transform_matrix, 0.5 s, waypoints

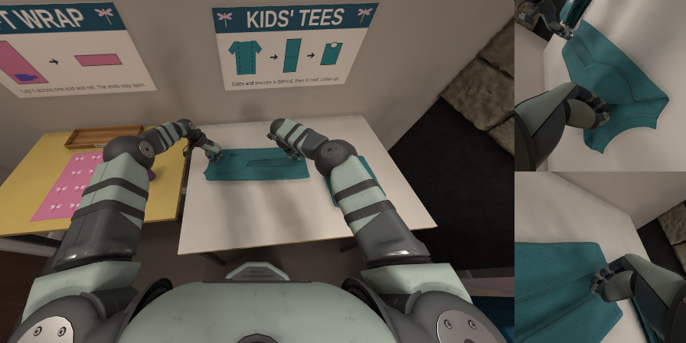R 631 -162 42, -3 7 -100, 58 -81 -7, 0, tips 13 34 103, 17 46 105, 3 48 105, -11 48 102. L 616 204 43, -3 17 -98, -18 97 17, 0, tips 13 -34 104, 18 -46 105, 3 -47 105, -10 -48 102. Base. Head 0 56. Camera 128 1 677, 55 0 -83, 0 -100 0
right matrix: 0.817 0.576 -0.030 0.631 0.577 -0.814 0.065 -0.162 0.013 -0.071 -0.997 0.042; gripper: 0.000; thumb: 0.013 0.034 0.103; index: 0.017 0.046 0.105; middle: 0.003 0.048 0.105; ring: -0.011 0.048 0.102
left matrix: -0.983 -0.179 -0.032 0.616 -0.182 0.968 0.171 0.204 0.000 0.174 -0.985 0.043; gripper: 0.000; thumb: 0.013 -0.034 0.104; index: 0.018 -0.046 0.105; middle: 0.003 -0.047 0.105; ring: -0.010 -0.048 0.102
base: 0.000 0.000 0.000
head: 0.000 0.979

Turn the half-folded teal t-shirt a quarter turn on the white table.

right matrix: 0.838 0.545 -0.020 0.631 0.545 -0.836 0.065 -0.160 0.019 -0.066 -0.998 0.035; gripper: 0.003; thumb: 0.013 0.031 0.104; index: 0.018 0.047 0.105; ring: -0.011 0.049 0.102
left matrix: -0.992 -0.124 -0.023 0.614 -0.126 0.978 0.168 0.206 0.002 0.170 -0.985 0.035; gripper: 0.003; thumb: 0.013 -0.031 0.104; index: 0.018 -0.047 0.105; middle: 0.003 -0.047 0.106; ring: -0.010 -0.049 0.102
head: 0.001 0.978
